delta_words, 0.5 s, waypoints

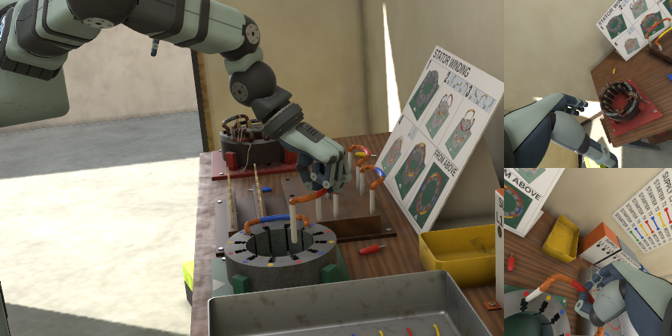R 72 414 1111, 2 100 1, 89 -1 -45, 0, tips 15 30 90, 16 45 91, 6 37 53, -9 36 47. L -207 277 1792, 1 100 0, -93 1 -37, 81, tips 13 10 103, 18 -89 104, 3 -89 105, -11 -90 102. Base. Camera 574, -3 31 95, 99 10 0

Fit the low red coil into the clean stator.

R left 2 down 39 tipaway 0t502516491i503486490m500500500r500500500 L right 0 tipaway 0 B500500500
